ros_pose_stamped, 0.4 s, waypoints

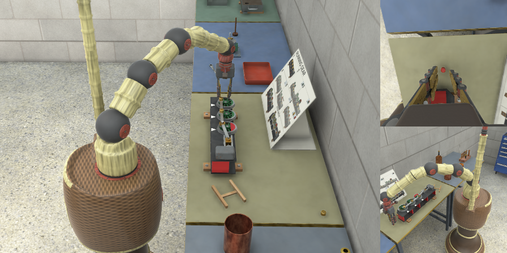R 575 564 53, 0 1 -100, 99 -16 0, 33. Base. Camera 135 -1421 1345, 11 80 -59, 99 -14 -1
pose: {position: {x: 0.5755, y: 0.5639, z: 0.0533}, orientation: {x: -0.763, y: -0.647, z: -0.001, w: 0.004}}
gripper: {position: 0.0330}
base: {forward: 0.0000, left: 0.0000, turn_left: 0.000}

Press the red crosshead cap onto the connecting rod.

pose: {position: {x: 0.5745, y: 0.5644, z: 0.0230}, orientation: {x: -0.763, y: -0.647, z: 0.000, w: 0.003}}
gripper: {position: 0.0301}
base: {forward: 0.0000, left: -0.0002, turn_left: 0.000}
